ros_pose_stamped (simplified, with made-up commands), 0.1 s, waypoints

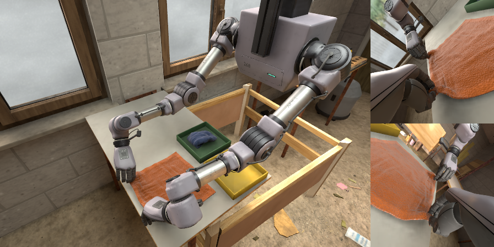R 665 -113 32, 20 4 -98, 16 98 8, 0, tips 15 48 119, 22 61 126, 5 57 125, -11 54 122, -30 55 110. L 660 116 32, 20 -5 -98, -15 99 -8, 0, tips 16 -51 118, 22 -63 126, 5 -60 125, -12 -56 122, -30 -57 109. Base. Camera 792 465 759, -46 -63 -63, -81 59 0
right_pose: {position: {x: 0.6647, y: -0.1126, z: 0.0322}, orientation: {x: 0.086, y: 0.991, z: 0.030, w: 0.098}}
right_gripper: {position: 0.0000}
right_thumb: {thumb_x: 0.0152, thumb_y: 0.0480, thumb_z: 0.1193}
right_index: {index_x: 0.0217, index_y: 0.0609, index_z: 0.1258}
right_middle: {middle_x: 0.0050, middle_y: 0.0568, middle_z: 0.1247}
right_ring: {ring_x: -0.0113, ring_y: 0.0536, ring_z: 0.1220}
right_little: {little_x: -0.0297, little_y: 0.0549, little_z: 0.1096}
left_pose: {position: {x: 0.6602, y: 0.1158, z: 0.0322}, orientation: {x: -0.079, y: 0.992, z: -0.031, w: 0.098}}
left_gripper: {position: 0.0000}
left_thumb: {thumb_x: 0.0163, thumb_y: -0.0507, thumb_z: 0.1177}
left_index: {index_x: 0.0219, index_y: -0.0634, index_z: 0.1258}
left_middle: {middle_x: 0.0050, middle_y: -0.0598, middle_z: 0.1247}
left_ring: {ring_x: -0.0115, ring_y: -0.0559, ring_z: 0.1218}
left_little: {little_x: -0.0301, little_y: -0.0570, little_z: 0.1092}
base: {forward: 0.0000, left: 0.0000, turn_left: 0.000}

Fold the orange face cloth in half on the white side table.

right_pose: {position: {x: 0.6472, y: -0.1124, z: 0.0615}, orientation: {x: 0.086, y: 0.991, z: 0.028, w: 0.097}}
right_gripper: {position: 0.0001}
right_thumb: {thumb_x: 0.0203, thumb_y: 0.0729, thumb_z: 0.1043}
right_index: {index_x: 0.0197, index_y: 0.0360, index_z: 0.1148}
right_middle: {middle_x: 0.0050, middle_y: 0.0464, middle_z: 0.1194}
right_ring: {ring_x: -0.0113, ring_y: 0.0511, ring_z: 0.1221}
right_little: {little_x: -0.0296, little_y: 0.0523, little_z: 0.1096}
left_pose: {position: {x: 0.6427, y: 0.1157, z: 0.0618}, orientation: {x: -0.083, y: 0.991, z: -0.031, w: 0.101}}
left_thumb: {thumb_x: 0.0193, thumb_y: -0.0718, thumb_z: 0.1059}
left_index: {index_x: 0.0199, index_y: -0.0384, index_z: 0.1157}
left_middle: {middle_x: 0.0050, middle_y: -0.0478, middle_z: 0.1200}
left_ring: {ring_x: -0.0115, ring_y: -0.0539, ring_z: 0.1218}
left_little: {little_x: -0.0303, little_y: -0.0558, little_z: 0.1092}
base: {forward: 0.0008, left: 0.0000, turn_left: 0.000}
